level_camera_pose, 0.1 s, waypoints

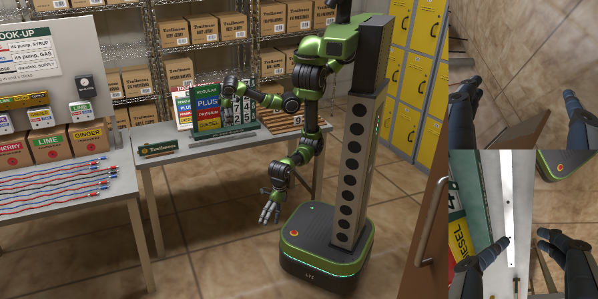R -42 874 1869, -4 100 -8, 39 -6 -92, 44, tips 0 -31 146, 12 30 147, -12 30 147. L 139 1066 1231, -34 81 -48, 46 59 66, 126, tips 0 75 145, 12 -74 147, -12 -74 147. Base. Camera 1760, -3 49 87, 100 6 0
R490718717496600492539494408044t500500500i500500500m500500500 L535767558466581452546559566126t500500500i500500500m500500500 B500500500

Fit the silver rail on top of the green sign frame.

R489719716496600492539494408045 L534767557466581452547559566126 B516535530
